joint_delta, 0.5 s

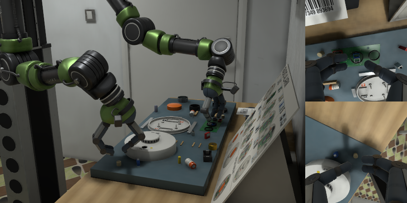R joints 21 -9 110 28 -77 127, 438 -312 58, -3 -5 -100, -86 -51 5, 20, tips 0 -18 127, 12 19 129, -12 19 129. L joints -11 33 53 40 -89 84, 625 46 47, 0 0 -100, -26 -97 0, 35, tips 0 26 129, 12 -26 130, -12 -26 130. Torso joints 761. Base. Camera 798 -1022 431, -33 90 -28, 94 33 -3

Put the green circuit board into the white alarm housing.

R499499471503527484480t500507498i500492499m500492499 L500502483501512490498t500499501i500501501m500501501 B500500500
